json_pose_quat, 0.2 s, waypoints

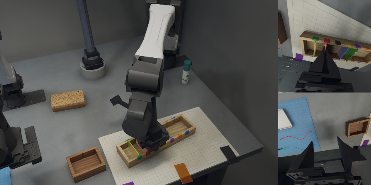R 397 -293 114, -1 5 -100, -5 100 5, 75. L 419 23 29, 15 4 -99, -17 99 2, 1. Camera 871 -176 656, -69 30 -66, 39 92 0
{"right": {"position": [0.397, -0.293, 0.114], "rotation": [0.003, 0.024, -0.999, -0.024], "gripper": 0.075}, "left": {"position": [0.419, 0.023, 0.029], "rotation": [0.079, -0.083, 0.993, 0.015], "gripper": 0.001}}

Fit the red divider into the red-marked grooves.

{"left": {"gripper": 0.020}}
